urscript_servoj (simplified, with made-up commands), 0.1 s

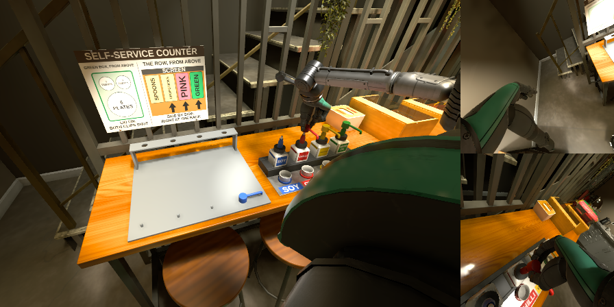R joints 43 105 -52 90 63 -76 88, 320 -705 183, 1 0 -100, -3 -100 0, 20, tips 15 28 124, 24 62 125, 6 63 125, -10 43 56, -22 42 51. L joints 23 118 24 99 117 -92 19, 325 376 537, 0 0 -100, -100 0 0, 96, tips 15 12 123, 21 -106 124, 4 -106 125, -13 -107 122, -28 -104 102. Torso joints 400. Base. Head -45 36. Camera 67 -62 524, 57 -57 -59, -71 -71 1
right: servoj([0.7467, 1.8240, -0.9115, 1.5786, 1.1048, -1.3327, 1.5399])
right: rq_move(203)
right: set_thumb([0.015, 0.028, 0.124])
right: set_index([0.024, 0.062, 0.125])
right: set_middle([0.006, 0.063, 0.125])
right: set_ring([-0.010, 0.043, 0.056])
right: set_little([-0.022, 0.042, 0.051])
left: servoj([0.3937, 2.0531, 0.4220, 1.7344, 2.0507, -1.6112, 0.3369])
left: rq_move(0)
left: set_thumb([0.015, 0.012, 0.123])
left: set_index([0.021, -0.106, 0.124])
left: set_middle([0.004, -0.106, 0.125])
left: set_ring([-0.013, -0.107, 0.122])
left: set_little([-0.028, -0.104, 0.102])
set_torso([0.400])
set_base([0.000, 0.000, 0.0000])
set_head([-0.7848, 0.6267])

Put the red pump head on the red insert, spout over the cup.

right: servoj([0.7394, 1.8056, -0.9042, 1.5623, 1.0994, -1.3447, 1.5131])
right: rq_move(242)
right: set_thumb([0.016, 0.047, 0.118])
right: set_index([0.023, 0.053, 0.122])
right: set_middle([0.006, 0.053, 0.121])
right: set_little([-0.021, 0.041, 0.051])
left: servoj([0.3950, 2.0521, 0.4215, 1.7345, 2.0501, -1.6120, 0.3366])
